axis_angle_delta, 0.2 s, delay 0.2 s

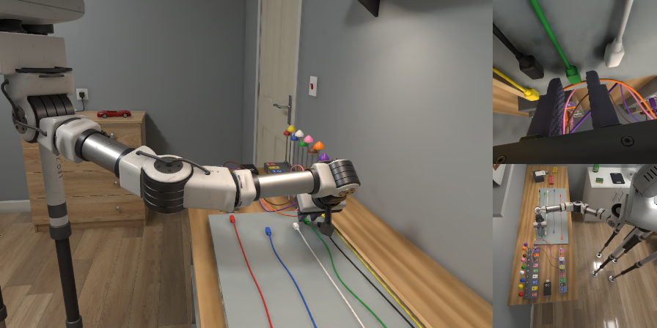R 833 194 41, -29 64 -71, -91 -42 0, 24. Base. Camera 837 -734 442, -18 95 -28, 98 19 3

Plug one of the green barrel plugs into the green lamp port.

position: 0.0 0.0 -0.1; gripper: 0.0
base: 0.0 0.0 0.0
